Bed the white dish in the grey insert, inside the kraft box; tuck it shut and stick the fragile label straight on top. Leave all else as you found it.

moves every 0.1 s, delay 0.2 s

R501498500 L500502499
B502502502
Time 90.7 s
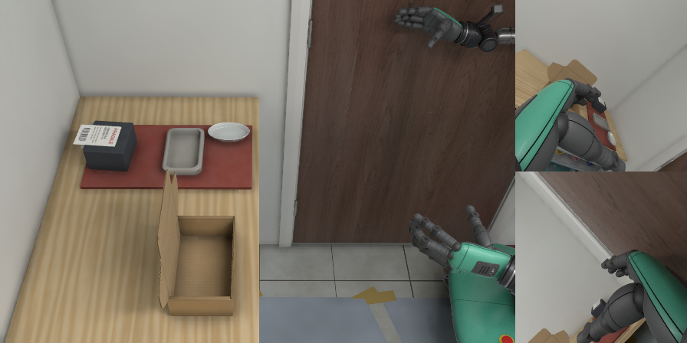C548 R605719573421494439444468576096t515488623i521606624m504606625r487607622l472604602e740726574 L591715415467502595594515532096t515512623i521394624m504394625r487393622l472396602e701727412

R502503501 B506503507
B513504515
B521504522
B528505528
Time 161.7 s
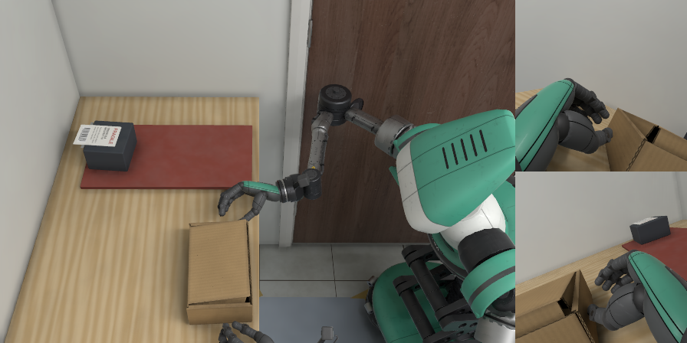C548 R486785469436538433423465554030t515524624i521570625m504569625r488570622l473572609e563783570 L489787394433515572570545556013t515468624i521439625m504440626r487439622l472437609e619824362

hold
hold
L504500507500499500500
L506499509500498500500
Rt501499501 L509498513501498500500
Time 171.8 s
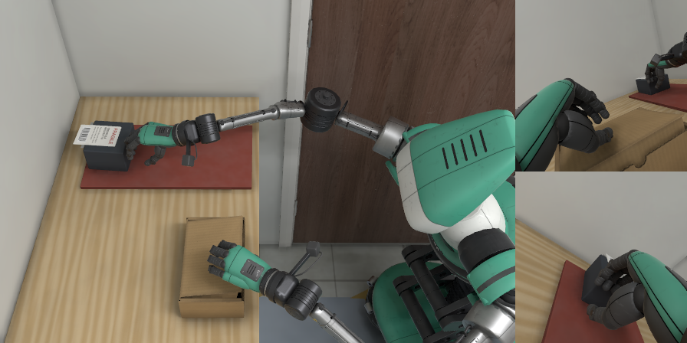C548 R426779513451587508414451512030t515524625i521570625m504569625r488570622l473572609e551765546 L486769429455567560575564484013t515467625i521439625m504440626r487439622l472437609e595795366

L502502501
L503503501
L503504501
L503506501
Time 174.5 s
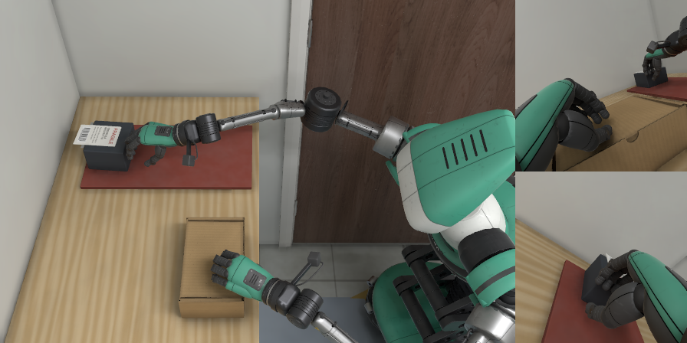C548 R426779513451587508414451512032t524527625i521575626m504572627r488571622l473572609e551765546 L487779429455567559575565484009t516464624i521439625m504440626r487439622l472437609e598800364

Rt503560455i503538476m501557479r496559474l490540482
Rt492538469l493531482 Lt497515502
Rt488518486i500504496m500510491r500511492l497515489 Lt497516502
Rt493503500i501496504m500497502r500499501l499508493
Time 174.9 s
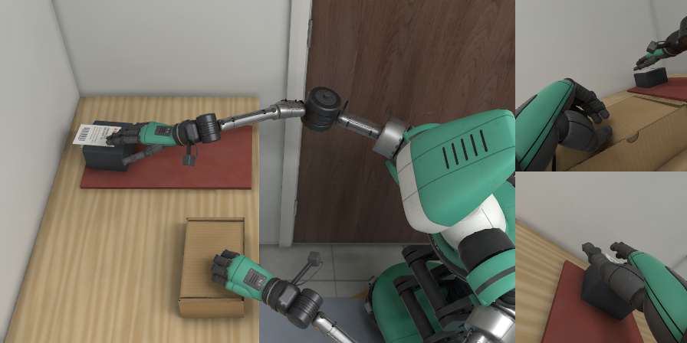C548 R426779513451587508414451512034t568593581i526640601m504644611r483634608l463609598e551765546 L487778429455566559574565484010t516465624i521439625m504440626r487439622l472437609e598800364

Rt494494510i502491509m500451519r501477515l500496503 Lt496516503
Rt489486516i503479517m501403499r504425512l506457515 Lt496517503
Rt481480516i502476516m501404458r507401474l515422495
Rt481484510i501480511m500442442r506426442l515428462
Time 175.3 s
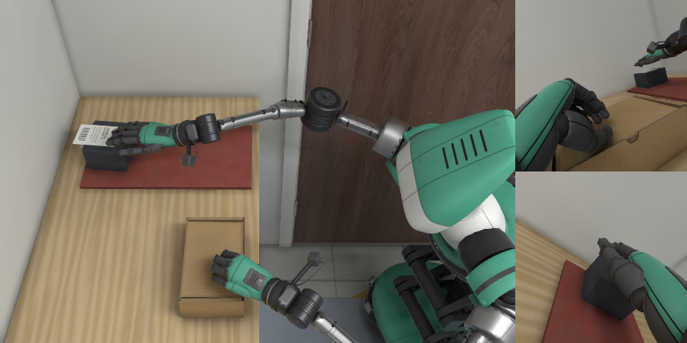C548 R426779513451587508414451512021t557601578i527637604m504636616r483635607l461619590e551765546 L487778429455566559574565484011t516465623i521439625m504440626r487439622l472437609e598800364

Rt485491504i500488506r503471445l517465450 Lt496518503
Rm500499487l506495471
Rt498497501m500500493r500501494l499500490 Lt496518502
R503502501m500501495r500501498l500500497 L501504502
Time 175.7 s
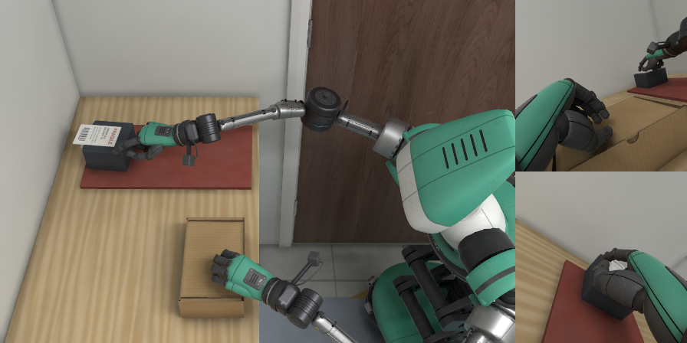C548 R426779513451587508414451512000t534581594i529612621m505539570r490537562l478537560e551765546 L487778429455566559574565484011t515465624i521439625m504440626r487439622l472437609e598800364

R501509501 L501501502t496519502
R499517502t499499500r500500499 L502496501
R496525503499500501500 L502490501
R495527505 L501486500
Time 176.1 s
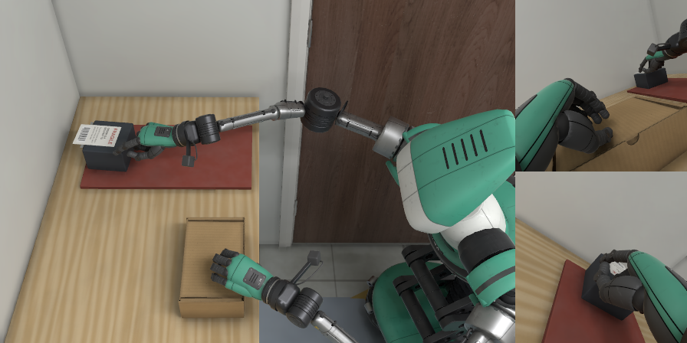C548 R425781513451587507414451512000t533579595i529610622m505540564r490538559l478537555e550766546 L487777429455567559574565484014t515468625i521439625m504440626r487439622l472437609e597799364

R498521508 L498488496500501500500t498509500
R502510510 L494491490500502500500t500498499
R508503513500501500500 L488494482500504500500t503487499
R512502514i500501499 L483494478500506500500t503486499
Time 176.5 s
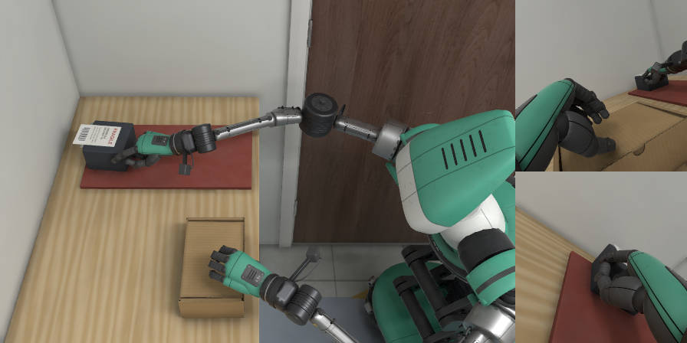C548 R422790516450587507414450513000t532578595i529610622m505540564r490538559l478537554e549770546 L486773428456567560575564483029t512483626i521439625m504440626r487439622l472437609e596797365

R516502516500502500500e499501498 L481494475500506500500t502489499
R520501519 L483493476500506500500t501494499
R524499523499503500500i496496502 L487493480499505500500
R524499527499504500500i494496502 L492495487499504500500
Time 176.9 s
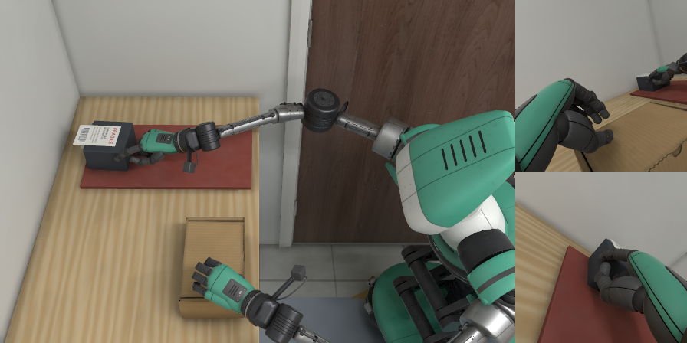C548 R425790518450587508414450512000t532578595i535614619m505540564r490538559l478537554e551770550 L478771418461567563573564478015t515469625i521439625m504440626r487439622l472437609e592794369

R522500529499505500500i493496502 L498497495
R520500530499505500500i490495502 L502499499500500501500
R518500532498505500500i489495503
R516500534498505500500i487495503 L504499501
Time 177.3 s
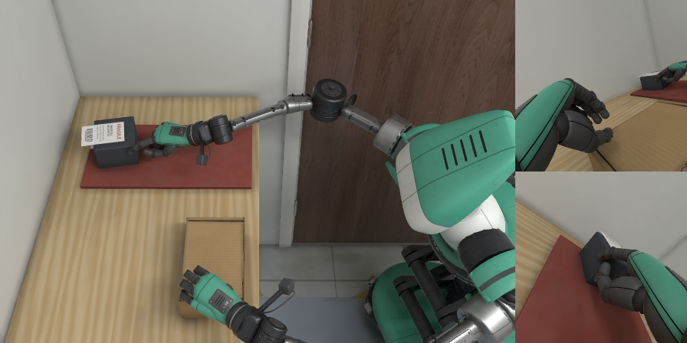C548 R433790526451586509415450513000t532578595i538612620m505540564r490538559l478537554e557770561 L474769414465567565572564473013t515467625i521439625m504440626r487439622l472437609e587789375

R513501535499506500500i487495503
R510502534499506500500i486496502
R506503530i485497501
R504504525498506499500i485498501
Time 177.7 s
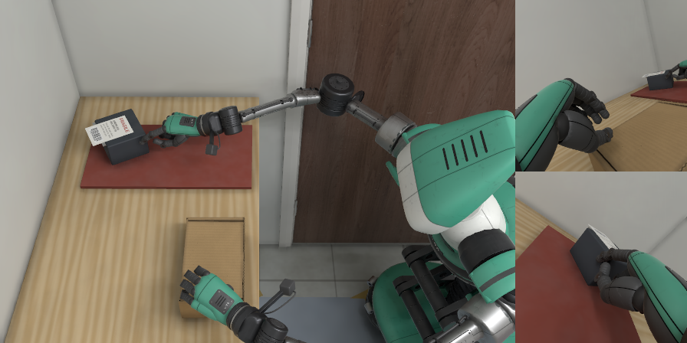C548 R439789535450586510415449515000t532578595i537608622m505540564r490538559l478537554e563772568 L475769413464567565572565474013t515467625i521439625m504440626r487439622l472437609e587790374

R503504520i485499500
Ri485500500
Ri485500500
Ri485500500
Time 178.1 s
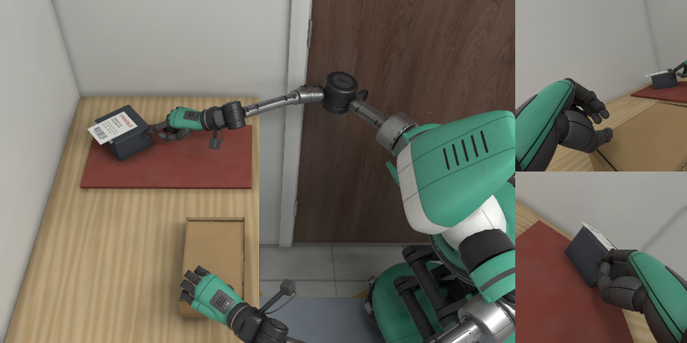C548 R440789540450586510416449516000t532578595i533606622m505540564r490538559l478537554e566773572 L475769413464567565572565474013t515467625i521439625m504440626r487439622l472437609e587790374

Ri485500500
R500505513i484500500
Ri484501499
Ri484502499 L502500504
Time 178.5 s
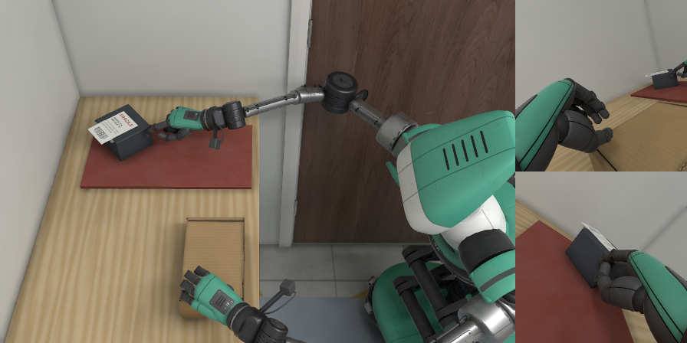C548 R440789540449586510416448516000t532578595i530606622m505540564r490538559l478537554e566773572 L475769413464567565572565474013t515467625i521439625m504440626r487439622l472437609e587790374

Ri486503498 L501500505
hold
Ri488505498
Ri489505498
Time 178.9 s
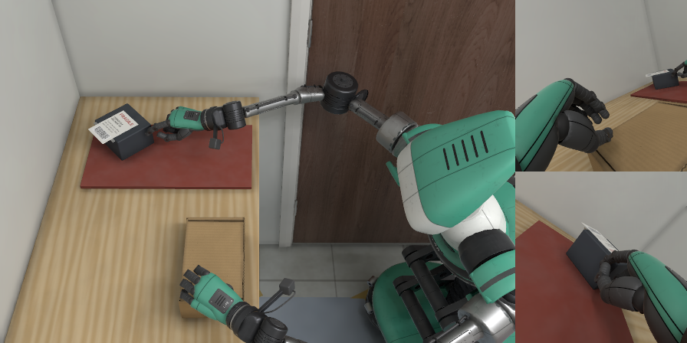C548 R440789540449586510416448516000t532578595i526606623m505540564r490538559l478537554e566773572 L474769414464567565572565474013t515467625i521439625m504440626r487439622l472437609e587790375

Ri489506497
Ri490505497
R499505513i490506497
R500505517i491507497
R500505523499506498500
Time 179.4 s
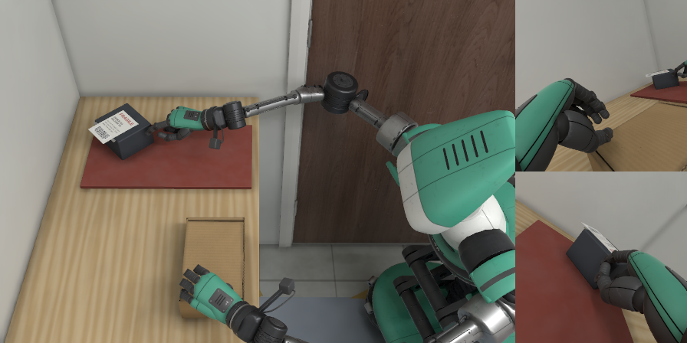C548 R441789540449586510416448516000t532578595i525607622m505540564r490538559l478537554e566773572 L474769414464567565572565474013t515467625i521439625m504440626r487439622l472437609e587789375

R500504529i492508497e489497488
R499504532498506498500i492509496
R497505534498506499500i493510496
R497505531
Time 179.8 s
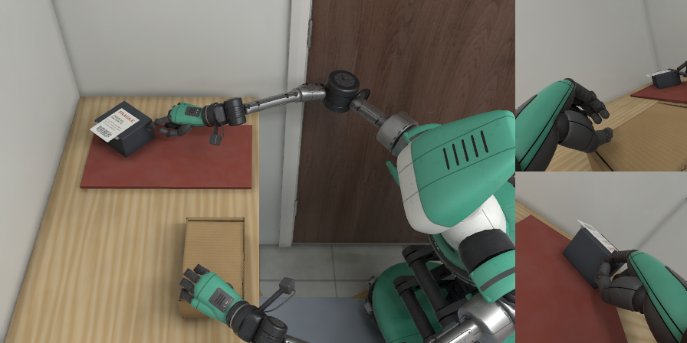C548 R441789545450586512416448518000t532578595i525606623m505540564r490538559l478537554e567773573 L474769414464567565572565474013t515467625i521439625m504440626r487439622l472437609e586789375

R499505524499505498500i494512495
R501504515i495511495
R505503504i496511495
R508500495i497512495
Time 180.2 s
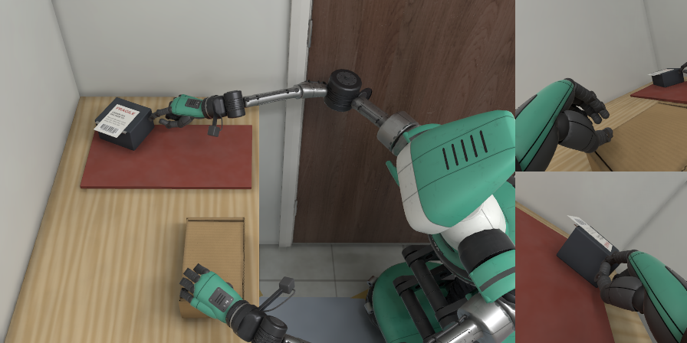C548 R441789553450586513417449521000t532578595i523607622m505540564r490538559l478537554e569773575 L474769414464567565572565473013t515467625i521439625m504440626r487439622l472437609e586790375

R509488487i498510495
R508477482i501507497
R506474482i505497501
R504480487i506492504
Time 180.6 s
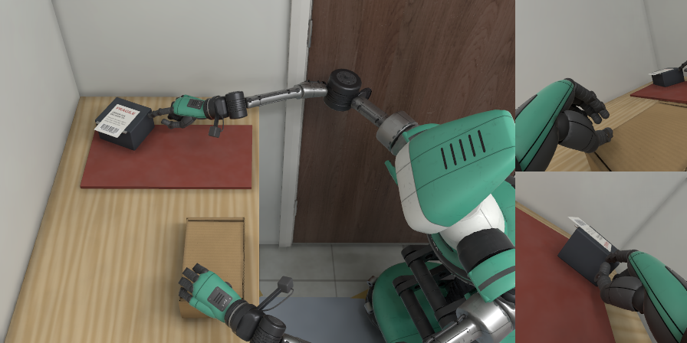C548 R443787550451586513417449523000t532578595i521619617m505540564r490538559l478537554e569773575 L474769415464567565572564473013t515467625i521439625m504440626r487439622l472437609e586790375

R503488494500501500500i506492503
Ri504494502
hold
hold
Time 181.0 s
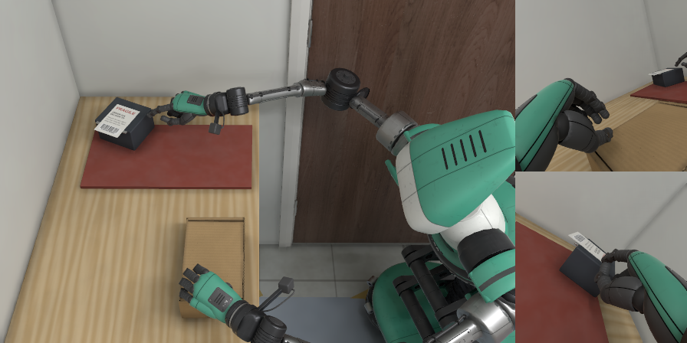C548 R444779545452586514417450524000t532578595i527612621m505540564r490538559l478537554e567770573 L474769414464567565572564473013t515467625i521439625m504440626r487439622l472437609e586790375

Rt500499500
Rt500492509i499499501m500499505r500499501
Rt496466527i496496503m500503528r500496513l501497507
Rt491442531i494494503m499530554r498512549l501499530
Rt485423519i494496502m499553553r497547561l497524551
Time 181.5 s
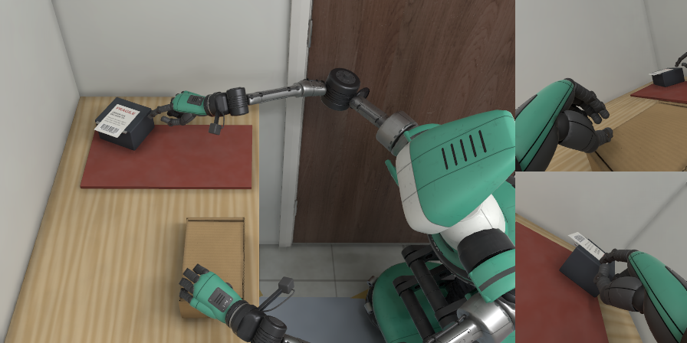C548 R444779545452586514417450524000t532574599i528610621m505539567r490537559l478537554e567770572 L474769414464567565572564473013t515467625i521439625m504440626r487439622l472437609e586790375

Rt487446506i496497502m499561532r497566547l492563542
Rt491468498r499553517l493566518
Rt496485497i499500500m500519500l498539499
Rt498491497i500501499m500507499r500514497l501513495
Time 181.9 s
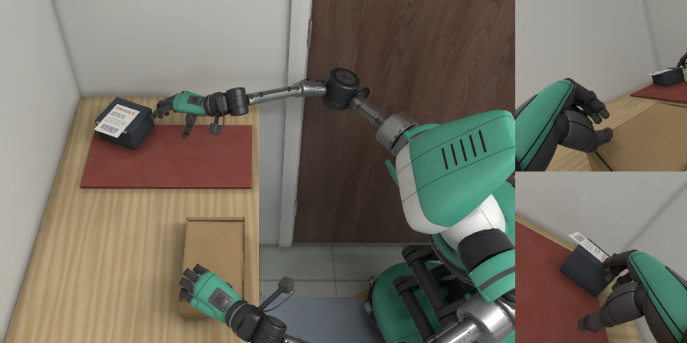C548 R444779545452586514417450524077t519504627i522605624m504586625r487575622l475559607e567770572 L474769414464567565572564473013t515467625i521439625m504440626r487439622l472437609e586790375

Rr500509498l500506497
R500500500500500501500t499506501i500492501m500495500r500499499l500498501
R497499498501500503500t500513501i500486501m500489500r500489500l500493503
R492497494501500506500t500516501i500484501m500488500r500488500l500490504e482496480
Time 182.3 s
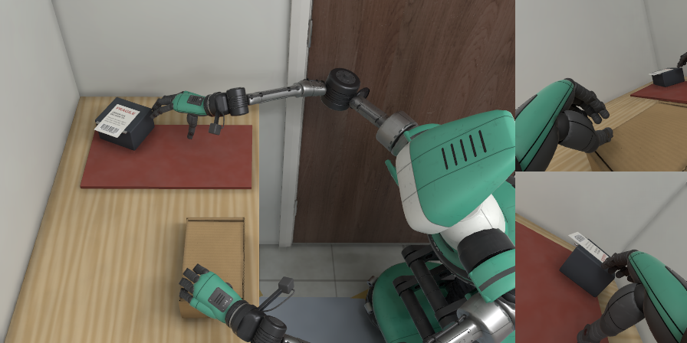C548 R444779545452586514417450524096t515489623i521605624m504605625r487605622l473600605e567770572 L474769414464567565572564473013t515467625i521439625m504440626r487439622l472437609e586790375

R486496491502500509500t500512500i500487500m500488500r500489500l500491503
R483494489503500512500t500511500i500487500m500488500r500489500l500491502
R482495488504501513500t500513500i500487500m500488500r500488500l500488501
R482495487504501513500t500513500i500487500m500488500r500488500l500487500
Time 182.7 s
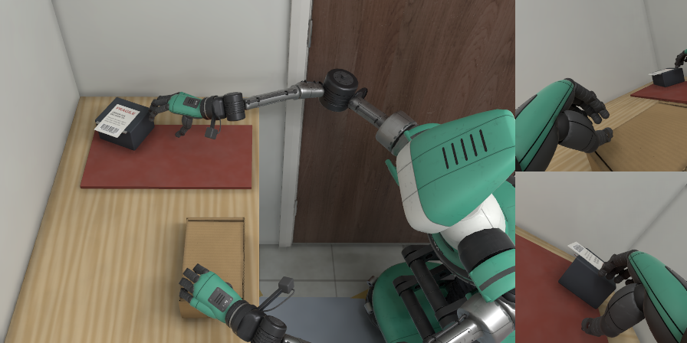C548 R439777543444581516422441523068t515506624i521586625m504591625r488591622l472590608e565769571 L474769414464567565572564473013t515467625i521439625m504440626r487439622l472437609e587789375

R483496487504501513500t500511500i500490500m500488500r500488500l500489500
R484497486504500513500t500509500i500496500m500488500r500489500l500495500
R486499486503500513500t500502500i500497500m500495500r500495500l500496500
R488500485503500513500t500503500m500496500r500496500
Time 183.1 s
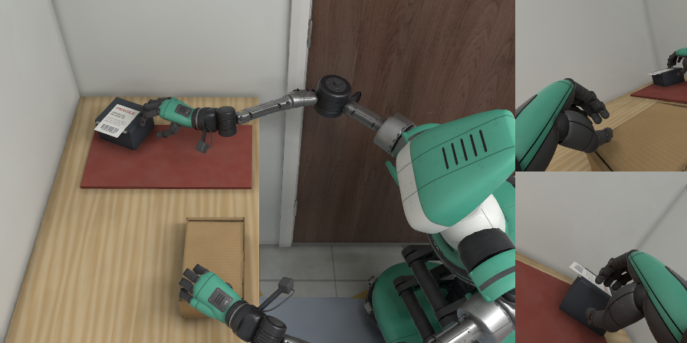C548 R430775537430569521434427520038t515520624i521571625m504575625r488576622l472575609e560770565 L474769414464567565572564473013t515467625i521439625m504440626r487439622l472437609e587789375

R490501484503501513500t500502500i500498500m500499500e478507465
R491502484504501512500t500501500i500500501
R492502486503500511500t500504499i500498500m500499500
R492504490503500508500t500501500i499500500
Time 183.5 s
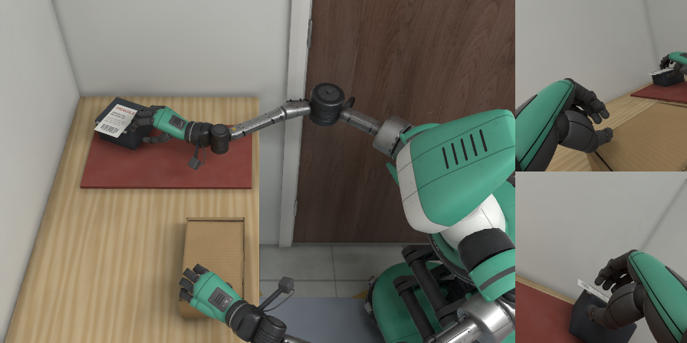C548 R424774531420554525448416516031t515524625i521569625m504570625r488570622l472572609e556773559 L474769414464567565572564473013t515467625i521439625m504440626r487439622l472437609e587789375

R492503495502500506500i500500499
R494503498501500505500i500501500
R495502502t500499500
R495503505
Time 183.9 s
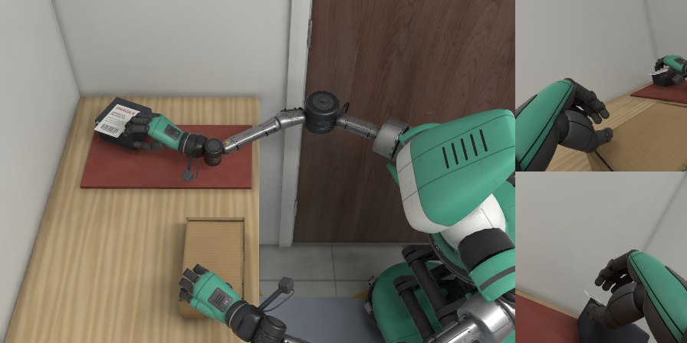C548 R419774527414544527458410513029t515525624i521569625m504569625r488570622l472572609e552775553 L474769414464567565572564473013t515467625i521439625m504440626r487439622l472437609e587789375

R495502506
R496502506
R497501505
R499501504
